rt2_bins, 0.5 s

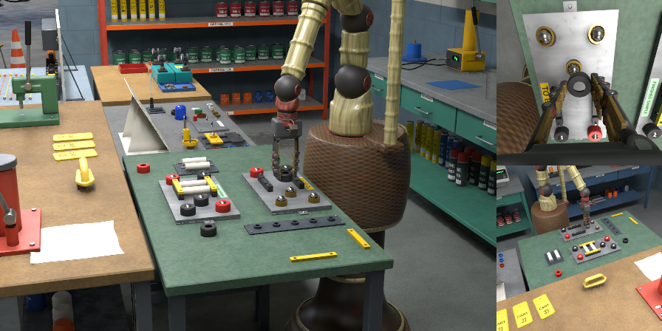R 375 235 88, 0 -2 -100, 100 -5 0, 46. Base. Camera 1176 2330 832, -29 -91 -31, -95 31 0

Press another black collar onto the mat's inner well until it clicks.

0 121 141 108 128 128 128 181 128 128 128
